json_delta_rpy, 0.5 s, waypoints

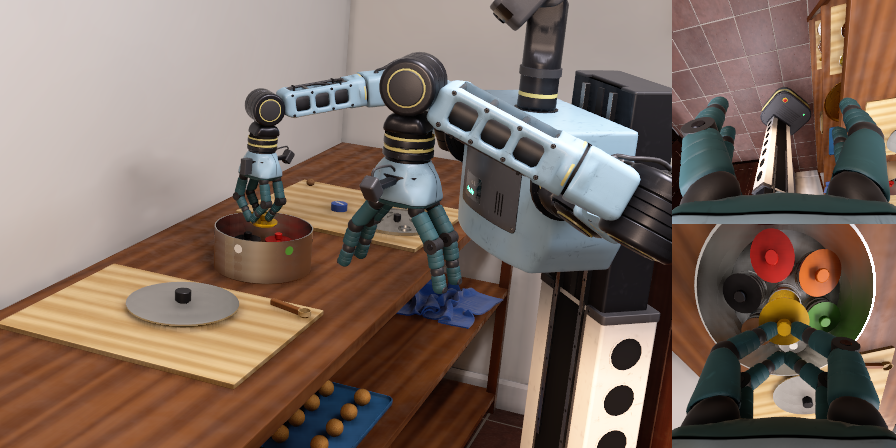R 366 -514 895, 3 2 -100, -55 83 0, 10, tips 19 -13 130, 19 13 130, -19 6 128, -19 -5 128. L 402 348 1107, -1 0 -100, 63 -78 0, 112, tips 19 66 131, 19 -66 131, -19 -66 131, -19 66 131. Base. Camera 854 1457 1536, -30 -90 -30, -95 30 6

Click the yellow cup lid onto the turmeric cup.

{"right": {"position": {"x": -0.2, "y": 0.1, "z": -48.1}, "rotation": {"roll": 3.3, "pitch": -4.8, "yaw": -0.2}, "grip": 0.00, "thumb": {"thumb_x": 0.0, "thumb_y": 11.0, "thumb_z": -4.8}, "index": {"index_x": 0.0, "index_y": -19.5, "index_z": -9.0}, "middle": {"middle_x": 0.0, "middle_y": -13.7, "middle_z": -7.1}, "ring": {"ring_x": 0.0, "ring_y": 13.5, "ring_z": -7.5}}, "left": {"position": {"x": -0.3, "y": -0.1, "z": 0.2}}, "base": {"forward": 0.1, "left": 0.1, "turn_left": 0.0}}
